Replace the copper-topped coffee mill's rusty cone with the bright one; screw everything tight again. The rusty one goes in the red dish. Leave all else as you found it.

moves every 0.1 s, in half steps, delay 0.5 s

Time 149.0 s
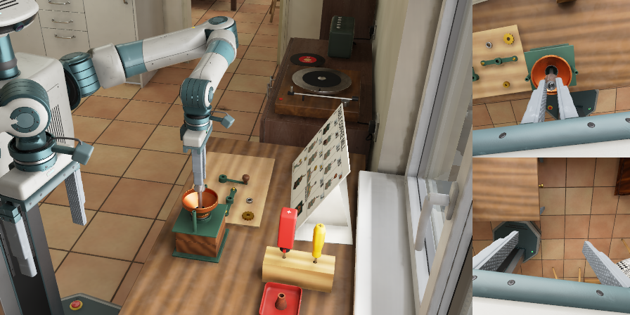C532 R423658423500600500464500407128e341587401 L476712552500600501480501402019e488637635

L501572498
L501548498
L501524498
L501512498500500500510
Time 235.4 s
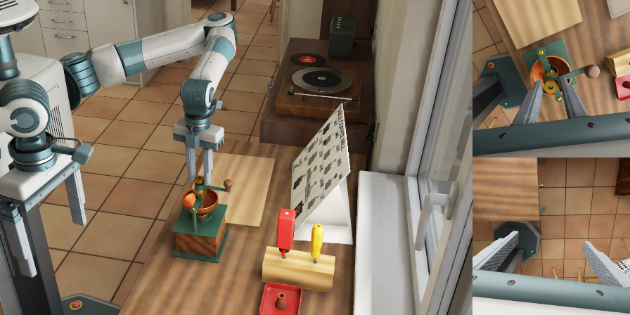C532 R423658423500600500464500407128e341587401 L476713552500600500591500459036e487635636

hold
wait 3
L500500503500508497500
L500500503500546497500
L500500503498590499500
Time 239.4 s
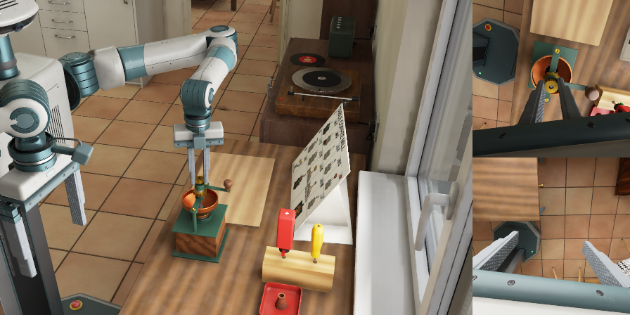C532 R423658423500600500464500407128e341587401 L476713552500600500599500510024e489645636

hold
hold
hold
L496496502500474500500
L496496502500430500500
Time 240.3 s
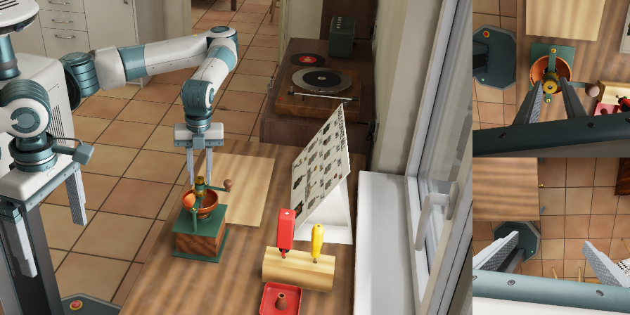C532 R423658423500600500464500407128e341587401 L476714552500600500600500505035e488645636

L499498502500352500500
L499498502500350500500e500488497
L499498502500350500500
L499498502500350500500
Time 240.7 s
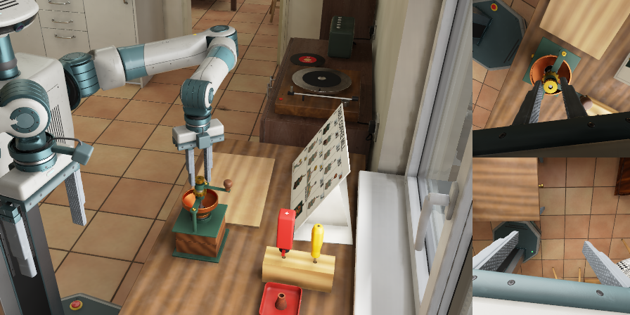C532 R423658423500600500464500407128e340587401 L476713552500600500586500551035e488644636

L497498500498352499500e500494497
L499498502498352499500
L499498502498352499500e498490499
L499498502500350500500
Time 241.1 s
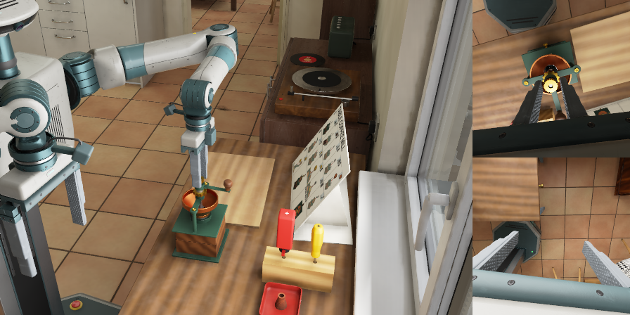C532 R423658423500600500464500407128e341587401 L476713552500600500521500598035e488643636

L499500502500350500500
L496498502500352500500e500490500
L497498503498352499500
L497498503498352499500
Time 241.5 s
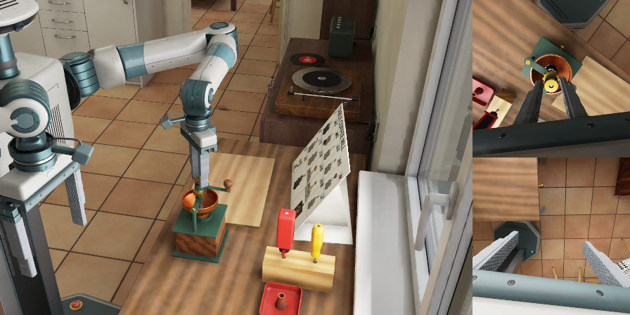C532 R423658423500600500464500407128e341587401 L476713552500600500442500582035e488642636

L499500502498350499500e499490502
L499500502500350500500
L499498502500352500500
L497498500500352500500e501494496
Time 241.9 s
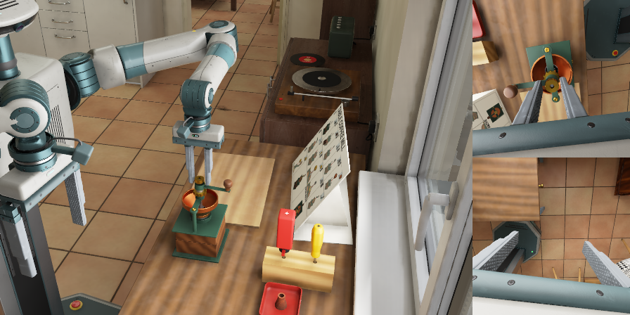C532 R423658423500600500464500407128e341587401 L476713552500600501401500512035e488640635

L499498502498352499500
L499498502498352499500e498488499
L499498502500352500500
L499498502500350500500
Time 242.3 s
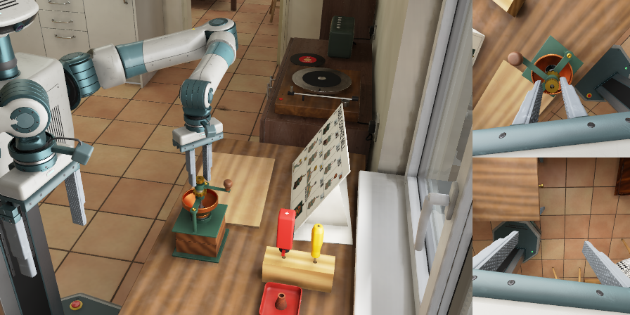C532 R423658423500600500464500407128e341587401 L476713552500600500424500435035e488639636

L497498500500350500500e500488497
L499500502500350500500
L499498502500376500500
L499498502500420500500
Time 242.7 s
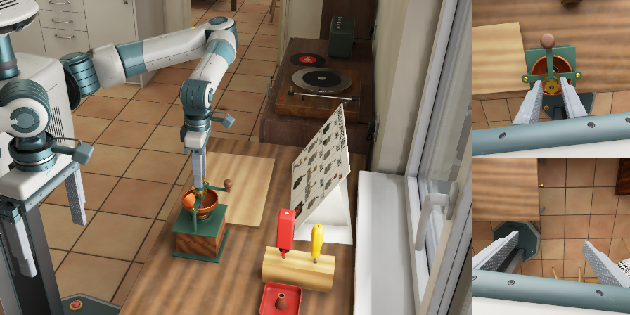C532 R423658423500600500464500407128e341587401 L476713552500600500497500400035e488638636

hold
hold
hold
hold
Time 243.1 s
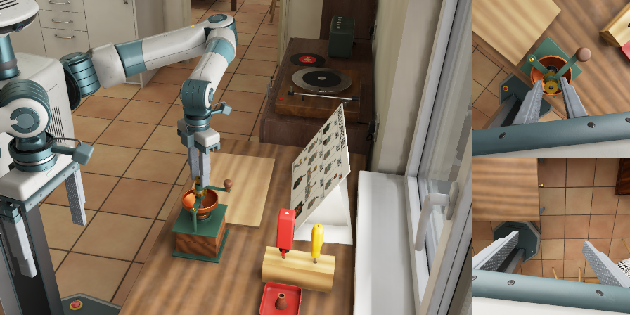C532 R423658423500600500464500407128e341587401 L476713552500600500572500430035e487636635

L499498502500500500477
hold
hold
hold
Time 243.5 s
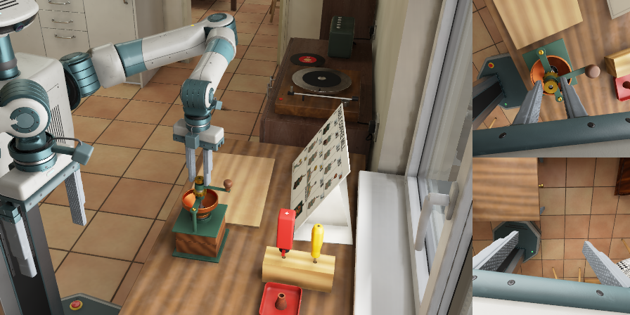C532 R423658423500600500464500407128e341587401 L476713552500600500591500459035e487635635

L500498500498508499500
L500498500498546499500
L500498500498592499500e500502500
L499498502498626499500
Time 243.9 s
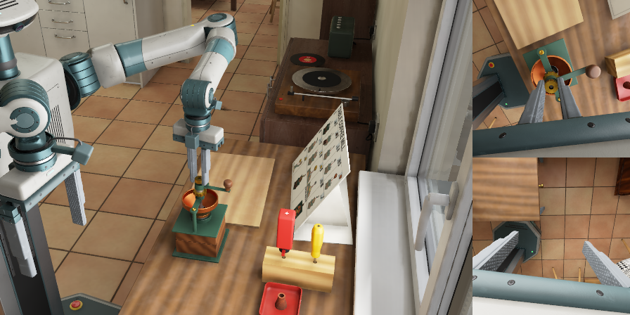C532 R423658423500600500464500407128e341587401 L476713552500600500591500459024e487635635

L499500502498642499500
L499500502498646499500
L499500502500648500500e503512500
L499498502500650500500
L499498502500650500500e502506501
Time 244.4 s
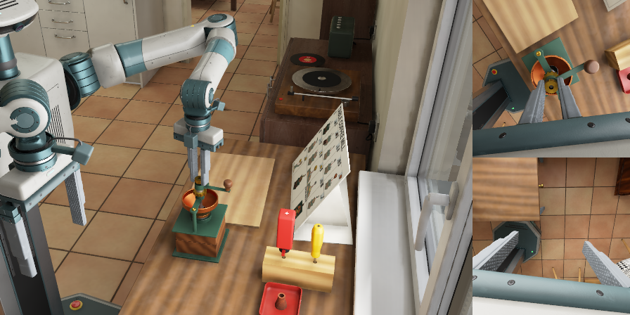C532 R423658423500600500464500407128e341587401 L476713552500600500582500442024e488636635

L499498502500650500500
L497498503500648500500
L499498504500648500500e500508503
L499498504500648500500
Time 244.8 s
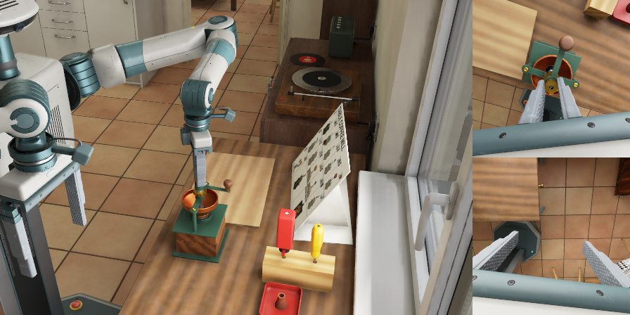C532 R423658423500600500464500407128e341587401 L476713552500600500516500401024e488637635

L499498504500650500500
L499498504500650500500e500506500
L499500504500650500500
L500500506500648500500
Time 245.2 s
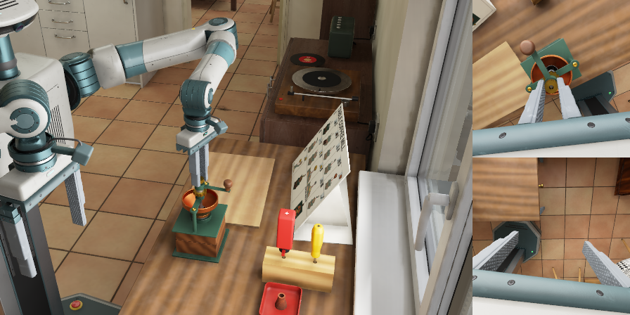C532 R423658423500600500464500407128e340587401 L476713552500600500437500422024e488639635

L502500504500648500500
L502500504501648498500e503510497
L502498504501648498500
L502498504501650498500e501500496
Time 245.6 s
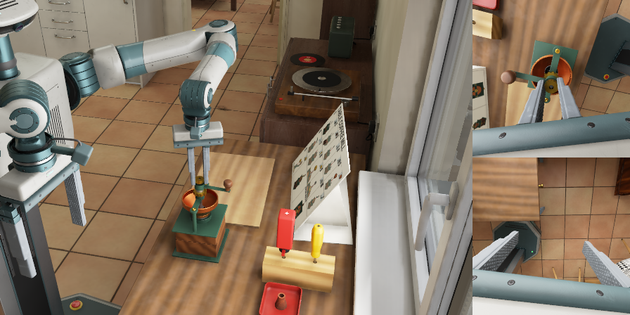C532 R423658423500600500464500407128e340587401 L476713552500600500400500494024e488640636

L502498504501650498500
L502498504501650498500
L503498503501648498500e503506497
L503498503501648498500
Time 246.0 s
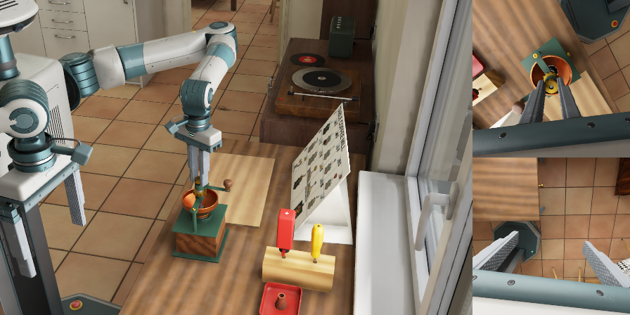C532 R423658423500600500464500407128e341587401 L476713552500600499428500569024e488642636

L503498503501648498500
L503500503500648497500e501508496
L502500501500648497500
L502500501500642497500
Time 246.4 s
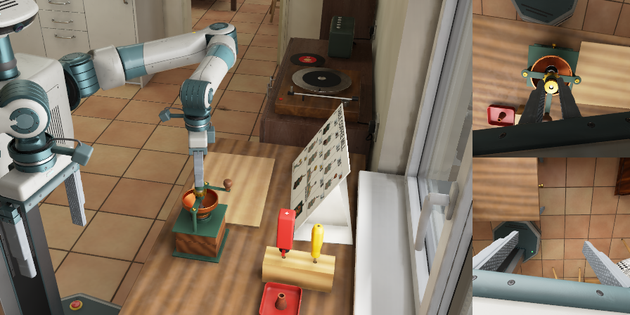C532 R423658423500600500464500407128e341588401 L476714552500600500503500600024e488643636

L502498501500604497500
hold
hold
L502498501500506500500
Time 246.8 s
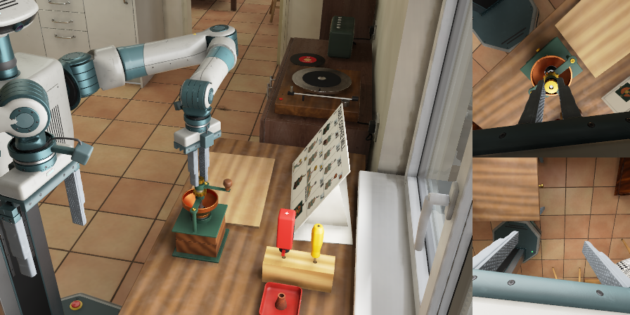C532 R423658423500600500464500407128e341587401 L476714552500600500575500566024e488644636

hold
hold
hold
hold
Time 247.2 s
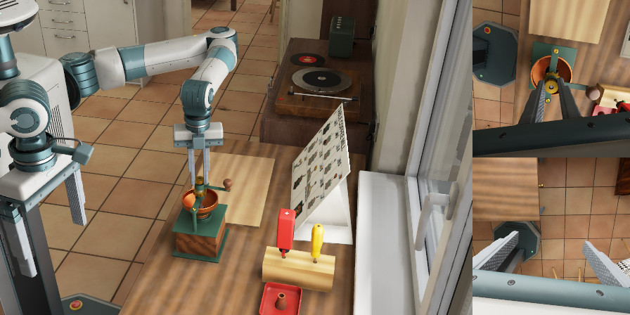C532 R423658423500600500464500407128e341587401 L476714552500600500600500508024e489645636

L500498500498498499512
Le500494497
L499500502500500500500
hold
L496500502500476500500
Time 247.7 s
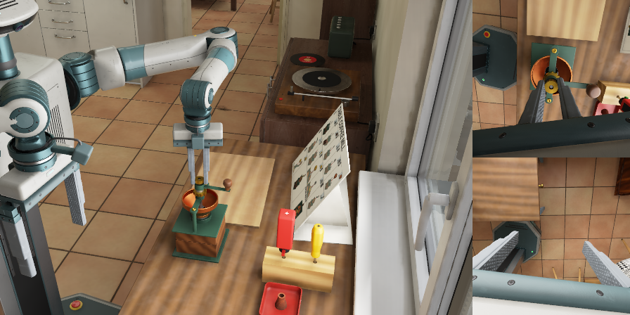C532 R423658423500600500464500407128e341587401 L476714552500600500600500505024e489646636

L497498500500430500500
L499498502500388500500e500494497
L499498502500364500500
L499498502500354500500
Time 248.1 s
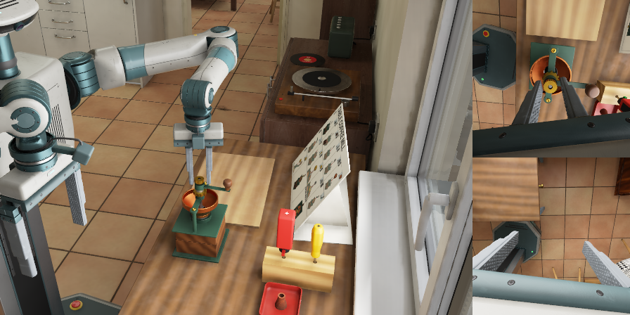C532 R423658423500600500464500407128e341587401 L476714552500600500600500505036e489645636

L499498502500352500500e500492497
L499498502500352500500
L499498502500352500500
L499498502500352500500e500494497
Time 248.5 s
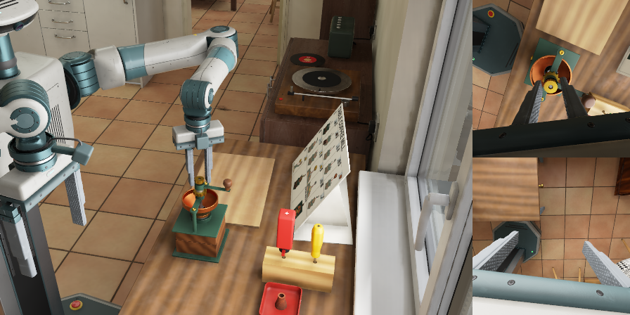C532 R423658423500600500464500407128e341587401 L476714552500600500591500542036e489645636

L499498502498350499500
L499498502498350499500e498490499
L497498500498350499500
L497498500500352500500e501492496
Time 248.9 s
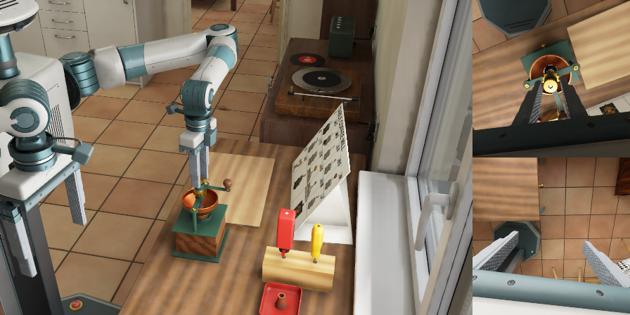C532 R423658423500600500464500407128e341587401 L476714552500600500531500595036e488643636

L497500500500352500500
L499500502500352500500e500490497
L499500502498350499500
L499498502498350499500
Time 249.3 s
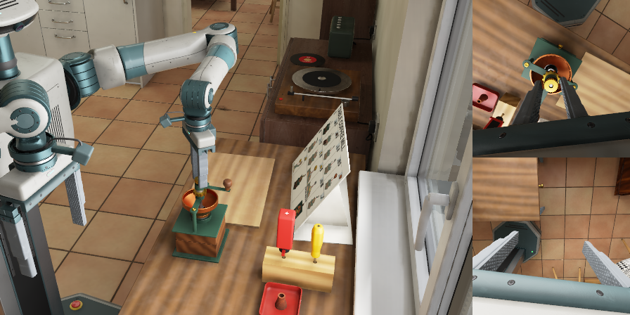C532 R423658423500600500464500407128e341587401 L476714552500600500451500587036e488642636

L497498503498352499500e499492502
L497498503500352500500
L499498502500352500500
L499498502500350500500e500492497
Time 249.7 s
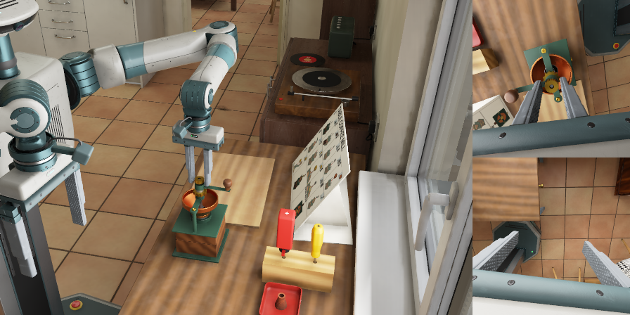C532 R423658423500600500464500407128e341587401 L476714552500600501403500523036e488641635

L499498502498350499500
L499498502498352499500e497484500
L497498503500352500500
L499498502500352500500
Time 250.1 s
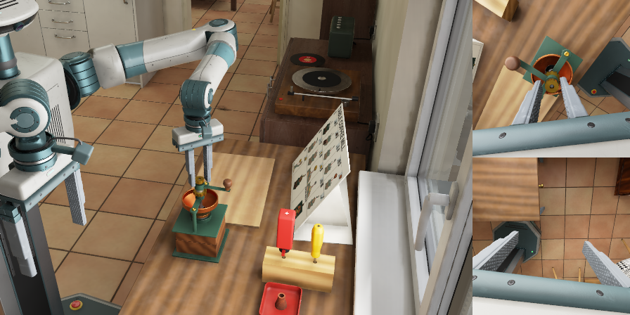C532 R423657423500600500464500407128e341587401 L476714552500600500418500443036e488639636

L497498500500350500500
L497500500500350500500e500490497
L499500502500352500500
L499498502500376500500
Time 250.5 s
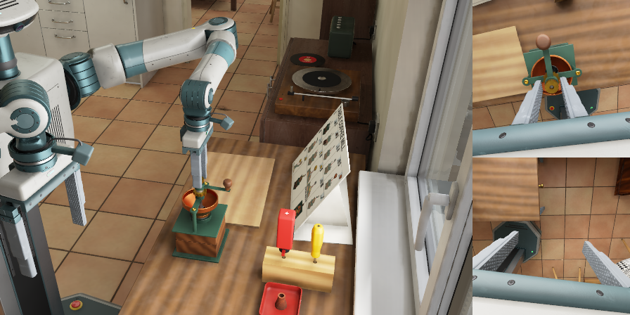C532 R423658423500600500464500407128e341587401 L476714552500600500486500401036e488638636

L499498502500420500500
hold
hold
hold
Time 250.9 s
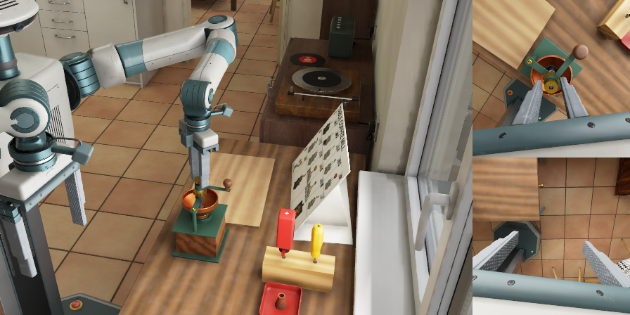C532 R423658423500600500464500407128e341587401 L476714552500600500564500423036e488637635

L499498502
L499498502498500499476
hold
hold
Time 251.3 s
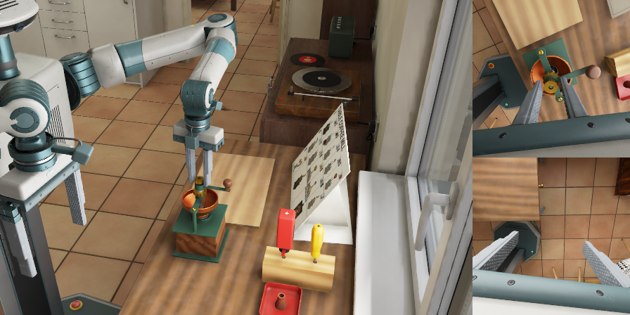C532 R423658423500600500464500407128e341587401 L476714552500600500591500459036e487635635

hold
L499498502500508500500
L499498502501546498500
L499498502501592498500e503504497
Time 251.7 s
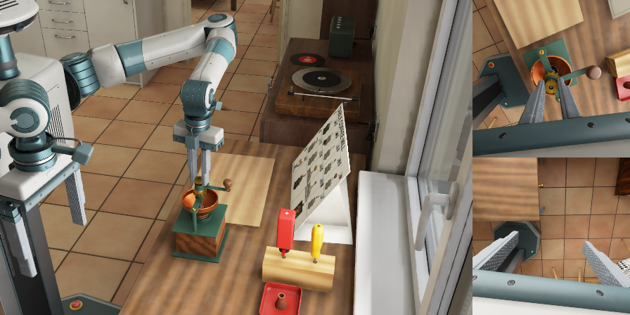C532 R423658423500600500464500407128e341587401 L476714552500600500591500459024e487636635

L499498502501626498500
L499498502500642500500
L499498502500646500500e502506501
L499498502500648500500
